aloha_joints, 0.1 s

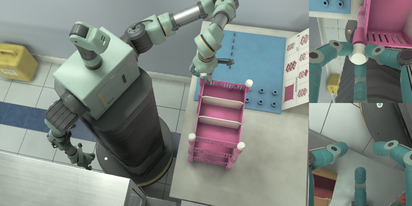R joints -25 11 -10 36 -137 16 116, -71 -290 479, -3 7 -100, 89 46 0, 40, tips 0 -28 147, 24 14 147, -24 14 147. L joints 111 59 -78 128 -113 137 -4, 331 273 1267, -2 1 -100, 89 -46 -2, 20, tips 0 15 145, 17 -10 146, -17 -10 146. Torso joints 506. Base. Camera 657 -257 2428, -32 25 -92, 75 65 -8
[1.941, 1.031, -1.360, 2.231, -1.964, 2.386, -0.079, 0.14, 0.000, 0.015, 0.145, 0.017, -0.010, 0.146, -0.017, -0.010, 0.146, -0.435, 0.197, -0.175, 0.620, -2.391, 0.281, 2.028, 0.28, 0.000, -0.028, 0.147, 0.024, 0.014, 0.147, -0.024, 0.014, 0.147, 0.506, 0.000, 0.000, 0.000]

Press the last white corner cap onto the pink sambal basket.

[1.921, 1.037, -1.360, 2.244, -1.969, 2.369, -0.067, 0.15, 0.000, -0.011, 0.128, -0.019, 0.011, 0.115, 0.020, 0.009, 0.115, -0.435, 0.197, -0.175, 0.620, -2.390, 0.281, 2.028, 0.28, 0.000, -0.028, 0.147, 0.024, 0.014, 0.147, -0.024, 0.014, 0.147, 0.506, 0.000, 0.000, 0.000]
